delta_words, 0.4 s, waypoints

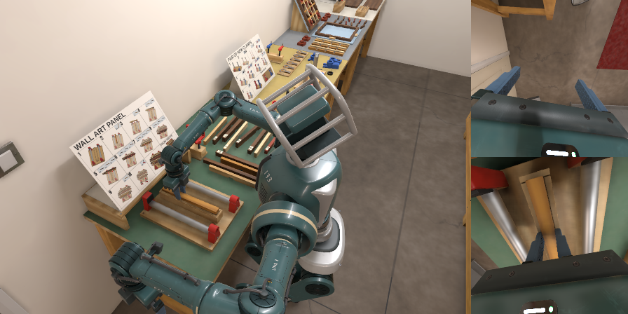R -218 982 836, 4 100 -2, 48 0 88, 23. L -227 829 343, 0 100 1, 78 0 -63, 110. Base. Camera 1059, 0 68 73, 100 -1 0

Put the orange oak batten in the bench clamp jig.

R left 1 down 3 away 1 tipaway 1 tipleft 2 close 23 L right 0 B500500500
